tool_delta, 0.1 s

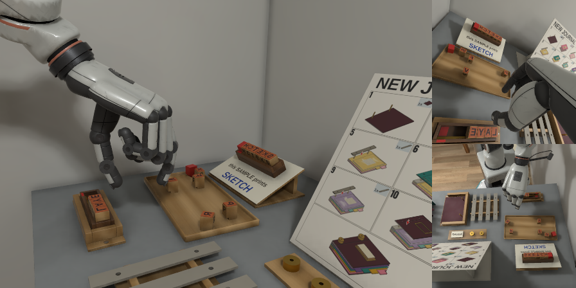R -124 203 524, 2 100 0, 99 -2 15, 33, tips 21 28 176, 22 104 178, 8 62 105, -14 58 93, -30 56 83. Base. Camera 295, 0 27 96, 100 -2 0

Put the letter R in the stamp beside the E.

R481559502498499525501t499500500i500500500m500500500r500500500l501500501 B500500500
